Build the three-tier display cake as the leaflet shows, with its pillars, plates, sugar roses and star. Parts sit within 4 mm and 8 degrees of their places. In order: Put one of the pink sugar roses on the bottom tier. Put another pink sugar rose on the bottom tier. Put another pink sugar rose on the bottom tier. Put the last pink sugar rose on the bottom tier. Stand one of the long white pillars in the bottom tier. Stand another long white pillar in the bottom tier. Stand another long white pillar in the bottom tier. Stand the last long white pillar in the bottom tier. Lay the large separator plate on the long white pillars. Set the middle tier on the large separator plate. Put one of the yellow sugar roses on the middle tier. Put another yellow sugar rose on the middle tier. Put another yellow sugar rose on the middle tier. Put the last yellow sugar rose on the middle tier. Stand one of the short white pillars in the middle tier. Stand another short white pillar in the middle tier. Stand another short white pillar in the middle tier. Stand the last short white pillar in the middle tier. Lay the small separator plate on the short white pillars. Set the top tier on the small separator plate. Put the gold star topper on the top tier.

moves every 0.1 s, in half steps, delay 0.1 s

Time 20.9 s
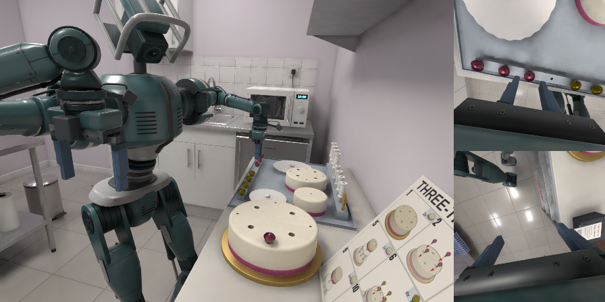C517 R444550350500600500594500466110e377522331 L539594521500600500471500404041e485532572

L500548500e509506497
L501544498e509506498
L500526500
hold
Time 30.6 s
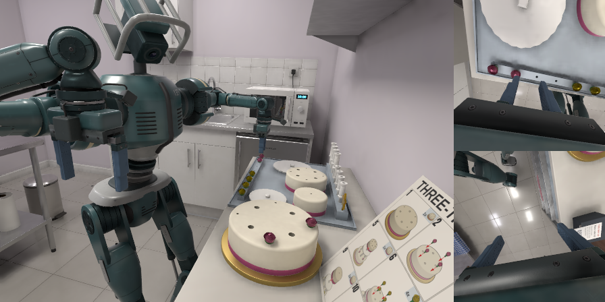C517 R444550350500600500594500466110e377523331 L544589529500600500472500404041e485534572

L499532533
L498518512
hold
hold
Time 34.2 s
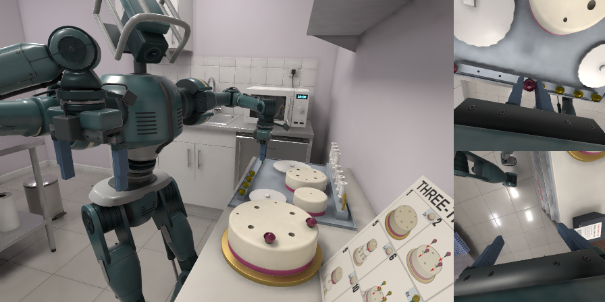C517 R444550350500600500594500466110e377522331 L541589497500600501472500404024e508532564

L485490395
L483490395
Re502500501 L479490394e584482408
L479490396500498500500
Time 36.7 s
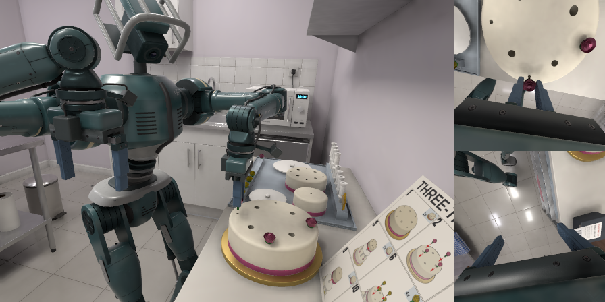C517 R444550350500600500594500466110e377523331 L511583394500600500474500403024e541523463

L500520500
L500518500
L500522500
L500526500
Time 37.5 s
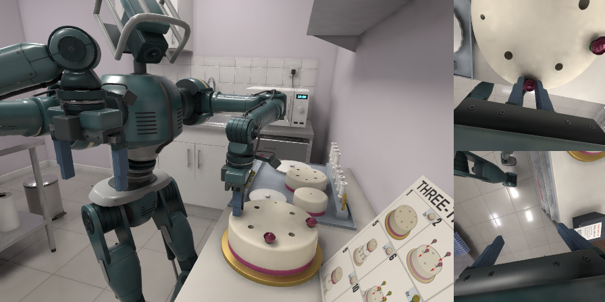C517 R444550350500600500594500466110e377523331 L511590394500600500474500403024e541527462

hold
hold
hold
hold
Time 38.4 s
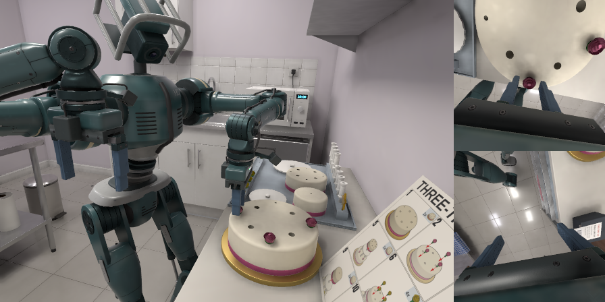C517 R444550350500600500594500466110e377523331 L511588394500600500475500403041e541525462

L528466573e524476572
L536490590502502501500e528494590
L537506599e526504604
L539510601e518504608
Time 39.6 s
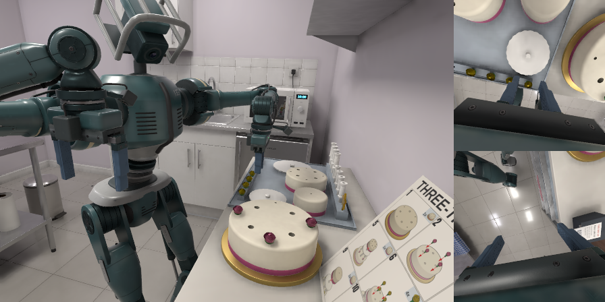C517 R444550350500600500594500466110e377523331 L531582451500600499473499404041e543526525

L527508606
L525508605
L523510605502502501500
L521510606
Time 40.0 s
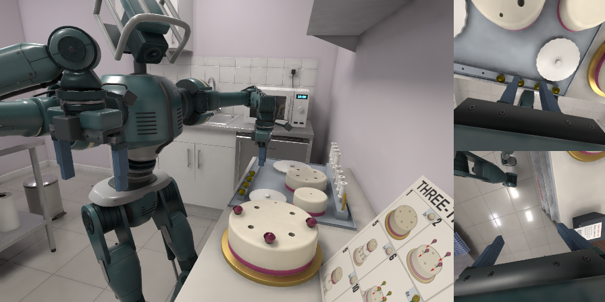C517 R444550350500600500594500466110e377523331 L537584473500600499473499404041e529529548

L521508606
L520508608e405514559
Re498494501 L518508608e408518550
L516508607e411516540
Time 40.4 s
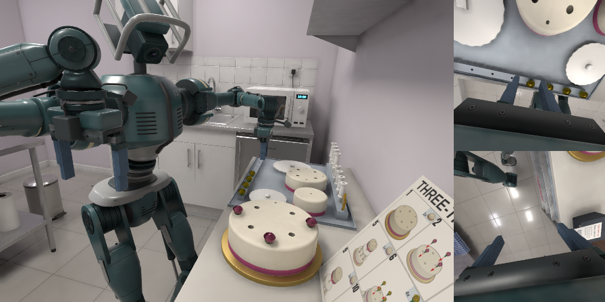C517 R444550350500600500594500466110e377523331 L542586496500600500472500404041e509532564

L515508605e421510529
L514510608500502500500e420510524
L512508606e428508518
L512508608e436508512
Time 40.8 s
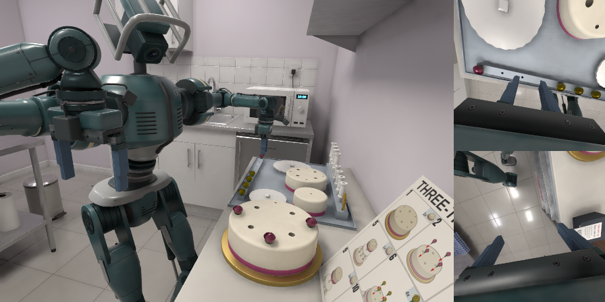C517 R444550350500600500594500466110e377522331 L545587518500600500472500404041e491535571

L510508607
L509508609
L507518590
L505530560
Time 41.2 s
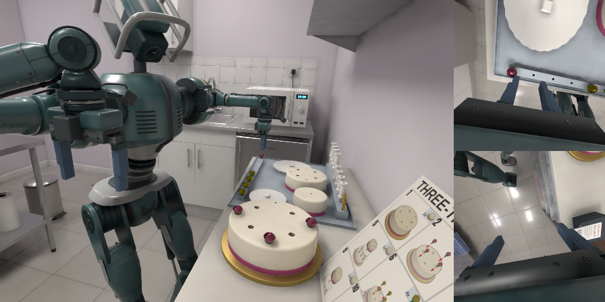C517 R444550350500600500594500466110e377521331 L547589542500600499471499404041e479535573

L504530528
L503516511
L501504502
hold
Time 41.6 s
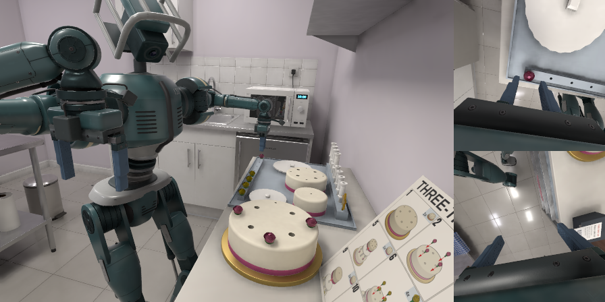C517 R444550350500600500594500466110e377521331 L548594550500600500471500404041e477535573

hold
L501522498e500510500
L501542498
L500550500
L500544500
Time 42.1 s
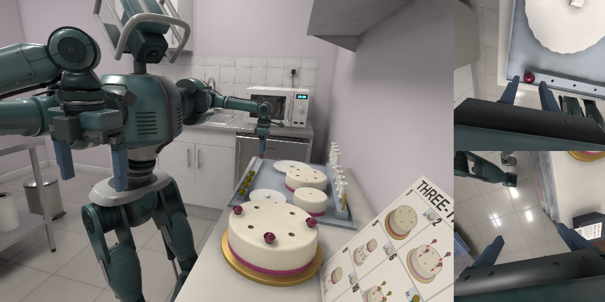C517 R444550350500600500594500466110e377522331 L548598550500600500471500404041e477536573

L500528500
hold
hold
L500498500500500500477
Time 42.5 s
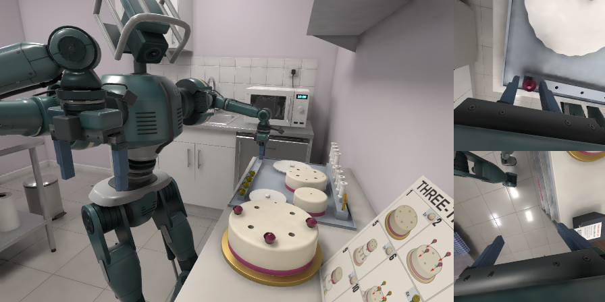C517 R444550350500600500594500466110e377522331 L548605550500600500471500404041e478536573

hold
hold
hold
hold
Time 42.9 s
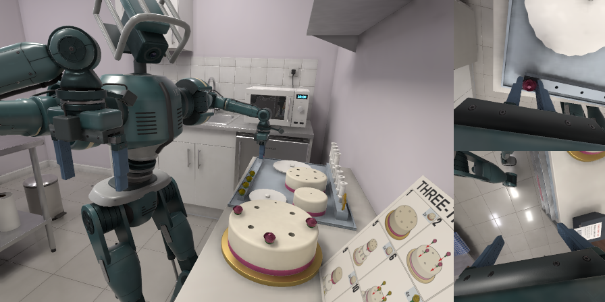C517 R444550350500600500594500466110e377522331 L548604550500600500471500404025e478536573

hold
L500500500500500500493
L500500500500500500504
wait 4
L500474500
L499448496e494502500
L496440470
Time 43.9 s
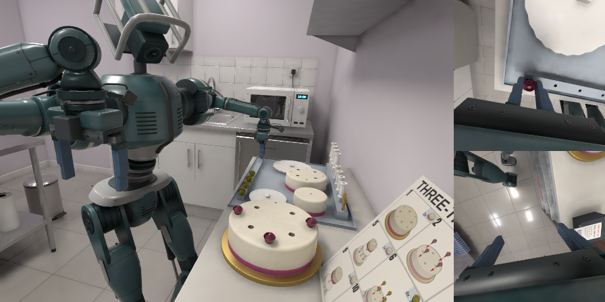C517 R444550350500600500594500466110e377522331 L548601550500600500471500404024e477536573

L497448441
L495464413
L495480398
L495488392e557498492
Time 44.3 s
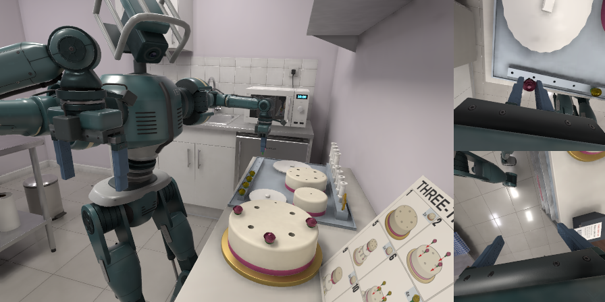C517 R444550350500600500594500466110e377522331 L547591536500600500471500404024e480535573

L493488391e567502485
L493488389500498500500e577498479
L495488392
L493490391
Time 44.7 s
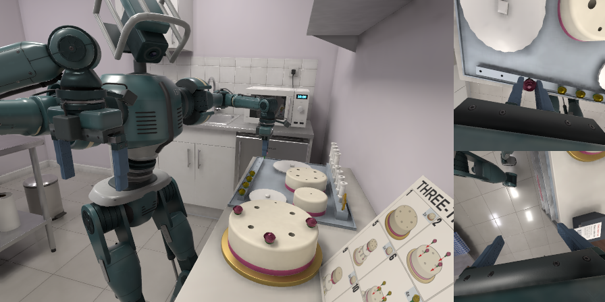C517 R444550350500600500594500466110e377522331 L546589513500600501472501404024e494534570

L493488389
L493488389
L495490392
L493488391
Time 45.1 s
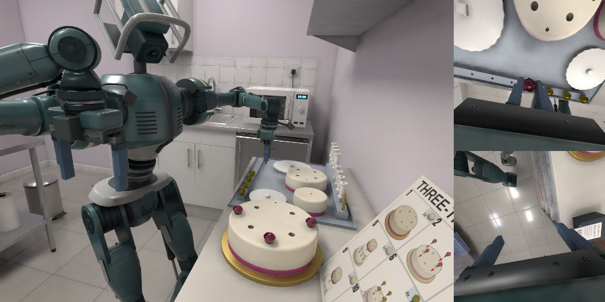C517 R444550350500600500594500466110e377522331 L544587489500600501472501404024e514531561

L493488389498498499500
L493488389
L495488390e572480405
L495488392e562476395
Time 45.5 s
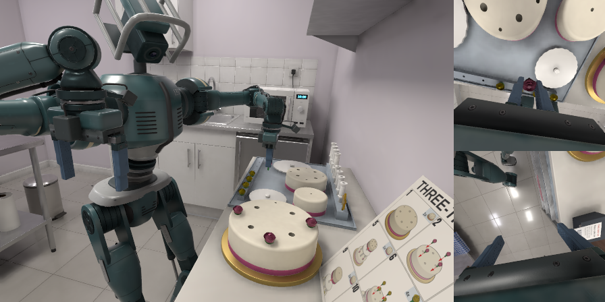C517 R444550350500600500594500466110e377522331 L542584466500600500473500404024e533528543

L495488392500498500500
L493488389
L493488389
L493490391
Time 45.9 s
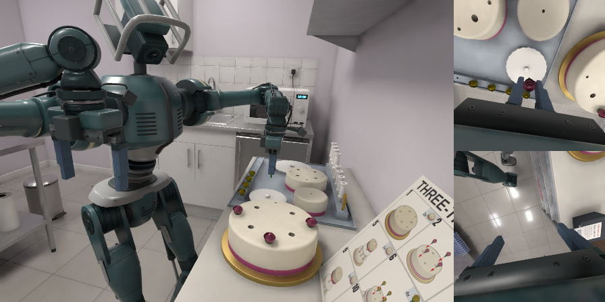C517 R444550350500600500594500466110e377522331 L541582443500600501474501403024e545524520

L493488391
L493488389e508488390
L494492394e500488396
L496510422498498499500
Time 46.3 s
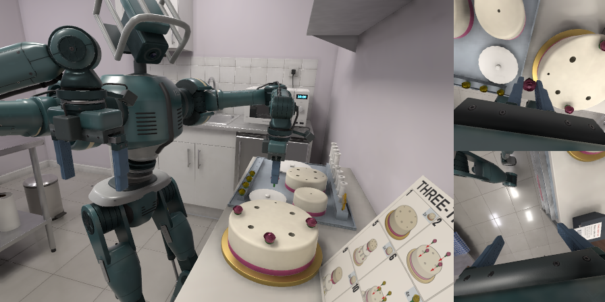C517 R444550350500600500594500466110e377522331 L539580419500600501474501403024e548522496

L500526452
L502522480
hold
hold
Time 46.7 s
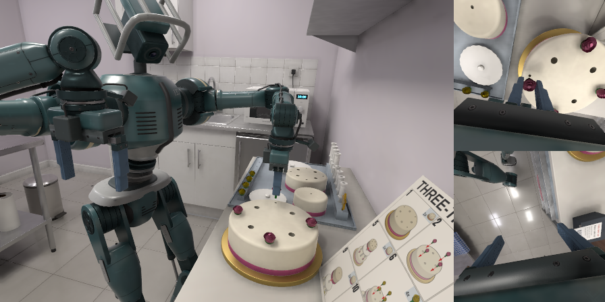C517 R444550350500600500594500466110e377522331 L539583410500600500475500403024e548523485

hold
L502510499
L502520499
L502522499
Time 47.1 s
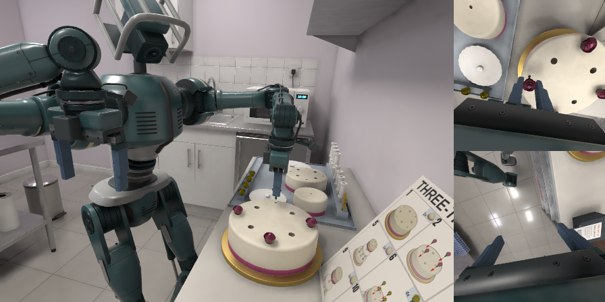C517 R444550350500600500594500466110e377522331 L539585410500600500475500403024e548523485

L500518500
L500522500
L500526500
L500518500
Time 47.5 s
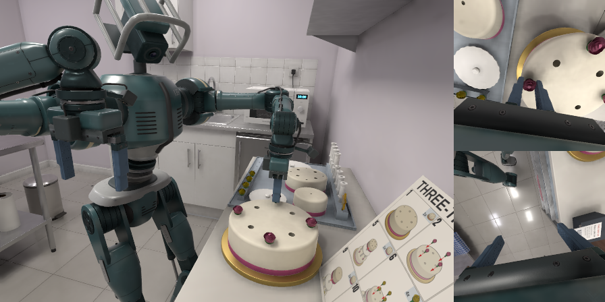C517 R444550350500600500594500466110e377522331 L539589410500600500475500403024e548525484

hold
hold
L500502500500500500517
hold
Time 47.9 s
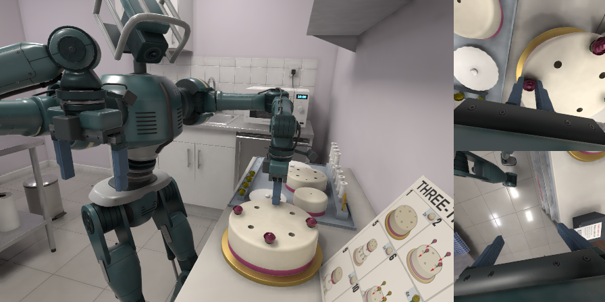C517 R444550350500600500594500466110e377522331 L539591410500600500475500403024e548527484

hold
hold
L500482500
L500454500
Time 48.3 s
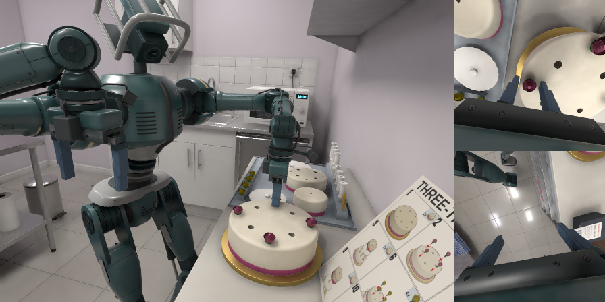C517 R444550350500600500594500466110e377522331 L539591410500600500475500403041e548527484

L506436514
L519438541500496500500e501466544
L532454568500492500500
L541474587500488500500
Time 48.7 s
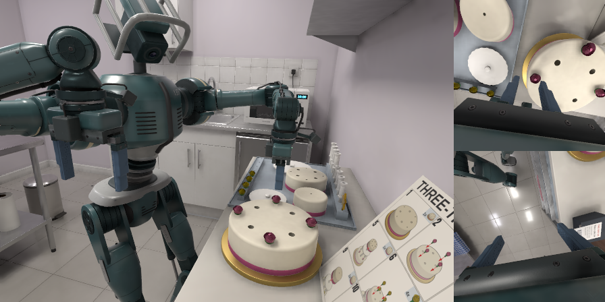C517 R444550350500600500594500466110e377522331 L542578416500600500477500403041e548521489

L547486595500486500500
L548490598502488501500
L548490598502488501500
L548490598500488500500e478500589
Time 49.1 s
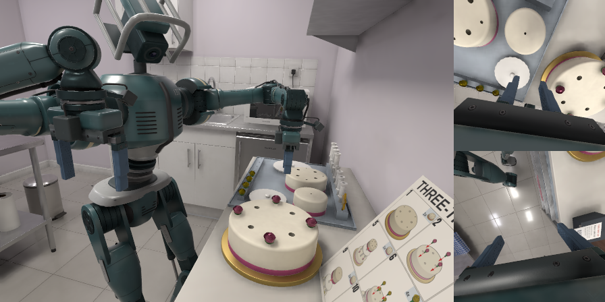C517 R444550350500600500594500466110e377522331 L552575436500600500486500401041e547521508

L548490600500486500500
L546490597500486500500
L548490598502488501500
L548490598502488501500
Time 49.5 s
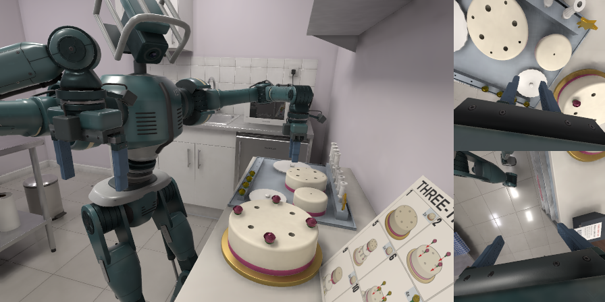C517 R444550350500600500594500466110e377522331 L562573456500600499495499400041e542522527

L549490596500488500500
L547490595500488500500
L541492585500488500500
L529494563502492501500
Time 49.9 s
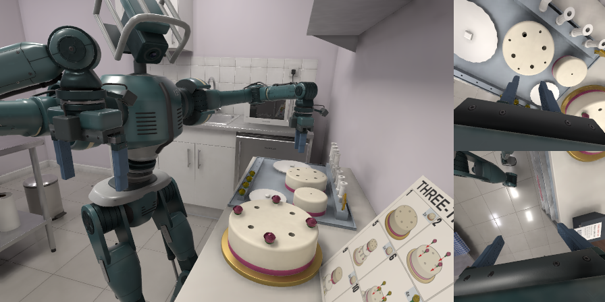C517 R444550350500600500594500466110e377522331 L572571477500600500504500400041e535525540

L520496539502494501500
hold
L501500502
hold
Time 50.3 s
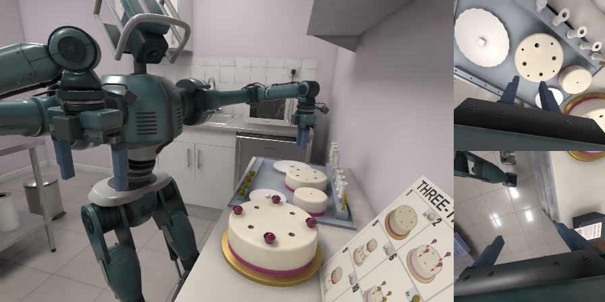C517 R444550350500600500594500466110e377522331 L576570484500600500508500400041e532526544

hold
B499502496
L500500500 B496507484
B492514467
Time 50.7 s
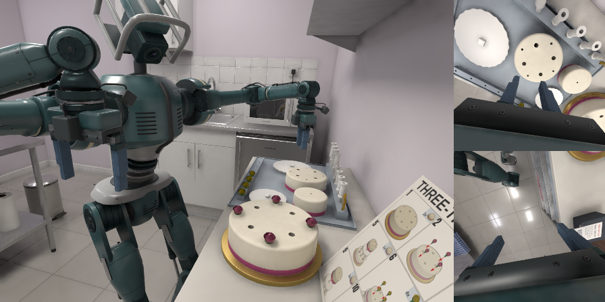C517 R443550350500600500594500465110e376522331 L576570483500600500507500400041e532526544

B488521451
B485526440
B483529433
B483529431
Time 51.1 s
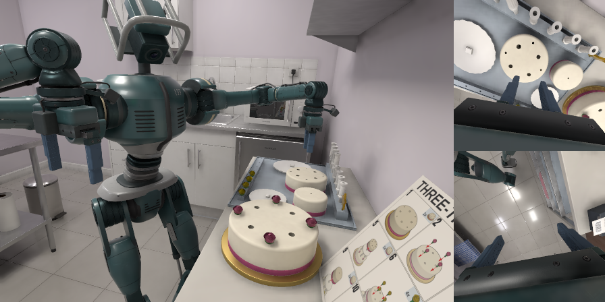C517 R428550360500600500587500451110e362522348 L579570471500600500492500400041e544526539

B485528436
B487524445
B490518458
B494511473
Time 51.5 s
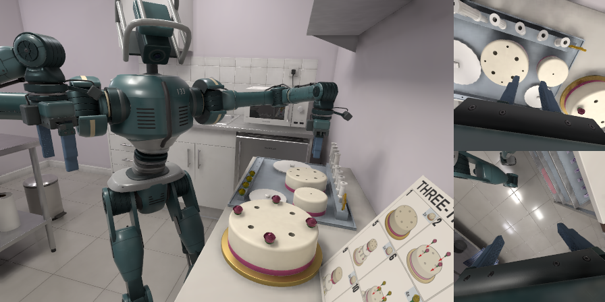C517 R413550374500600500577500437110e344522376 L582570457500600500474500403041e559526529

hold
hold
hold
hold
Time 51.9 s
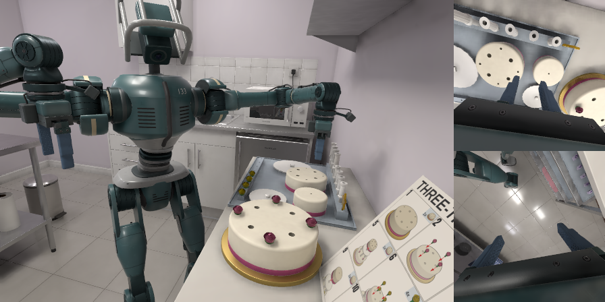C517 R410550376500600500575500434110e341522383 L582570454500600500471500404041e563526525

hold
hold
L520498523
L545494547
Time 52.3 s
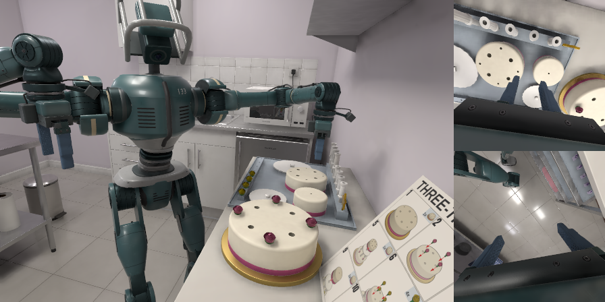C517 R410550376500600500575500434110e341522383 L582570454500600500471500404041e563526526

L564492567
L573490578
L577490584
L577490584
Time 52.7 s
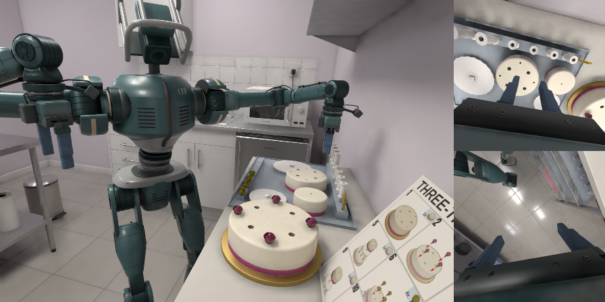C517 R410550377500600500575500434110e341522383 L596568469500600500471500404041e561527532

L577490584
L574492580
L557510561
L537526538
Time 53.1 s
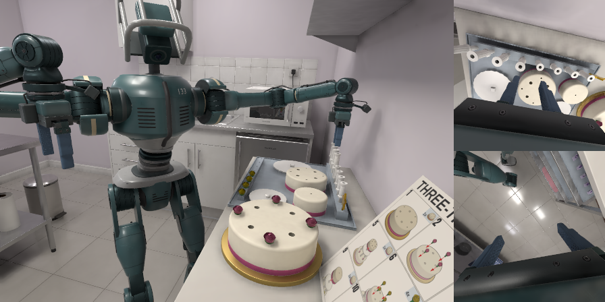C517 R410550377500600500575500434110e341522383 L612566486499600500471500404041e559528536

L518522518
hold
hold
hold
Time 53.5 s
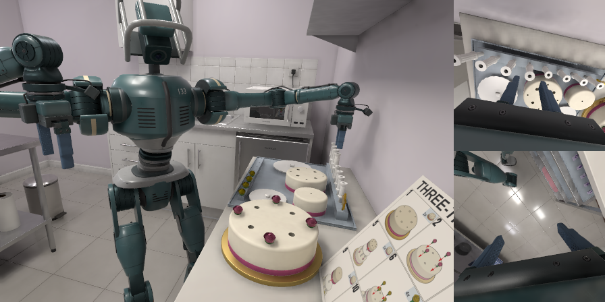C517 R410550377500600500575500434110e341522383 L615570489500600501471500404041e559528537

hold
L502524499
L505544497
L502550499
L501542498
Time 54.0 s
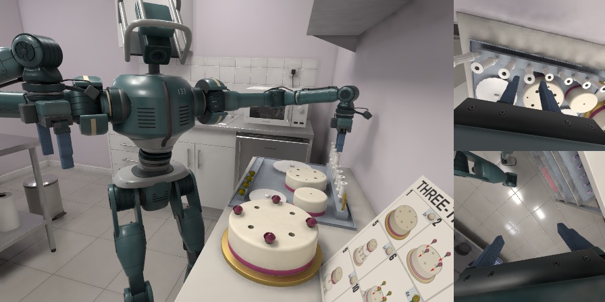C517 R410550377500600500575500434110e341522383 L616575489500600501471501404041e559529537

L500536500
L500530500
L500518500
hold
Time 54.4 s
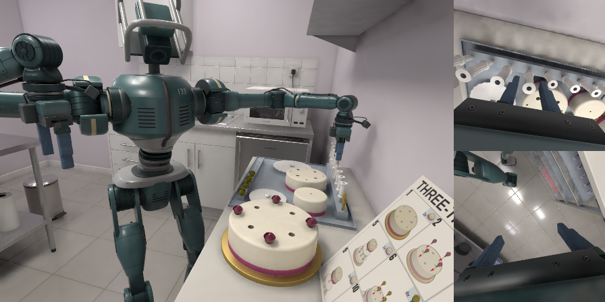C517 R410550376500600500575500434110e341522383 L616583489500600501471501404041e558530537

hold
L500500500500500500476
hold
hold
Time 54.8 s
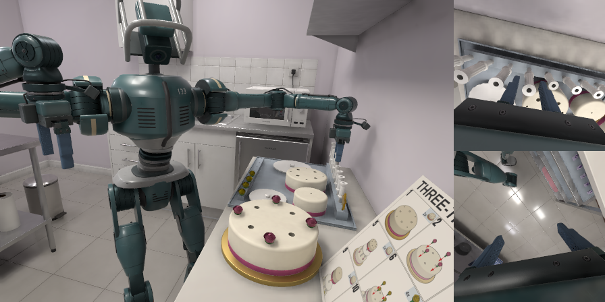C517 R410550376500600500575500434110e341522383 L616583489500600501471501404036e558530537

hold
hold
hold
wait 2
L500478500
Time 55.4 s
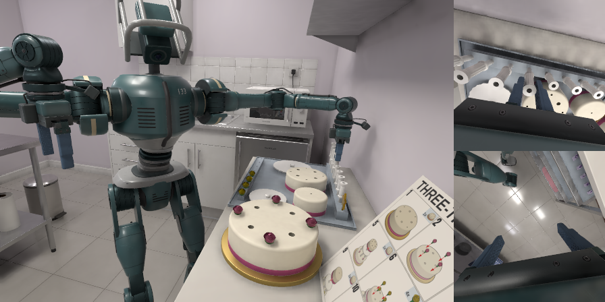C517 R410550377500600500575500434110e341522383 L616583489500600501471501404023e558530537

L500456500
L500440500
L498434499
L495422494
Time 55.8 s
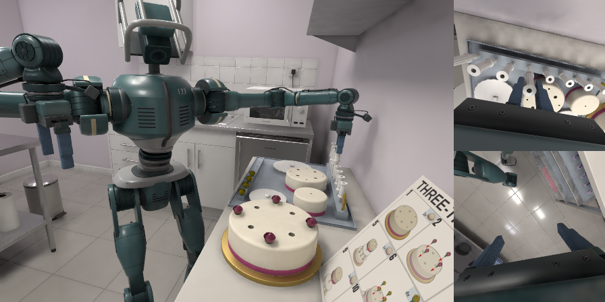C517 R410550377500600500575500434110e341522383 L616574489500600501471500404023e559529537

L491412489
L481406480500500500500e506478479
L470410468e507474477
L455428449
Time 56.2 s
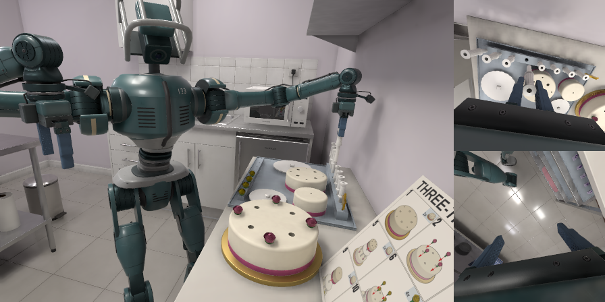C517 R410550376500600500575500434110e341522383 L613555486500600500471500404023e560526534

L440452434
L433476424
L432494421
L428504418
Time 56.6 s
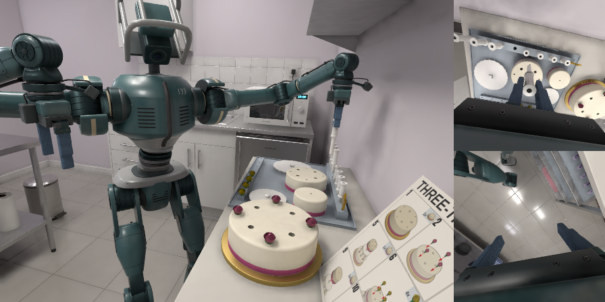C517 R410550376500600500575500434110e341522383 L600546472501600501471501404023e562523529

L428506418499498502500
L428506418
L430504419e509484457
L428504418e508484452
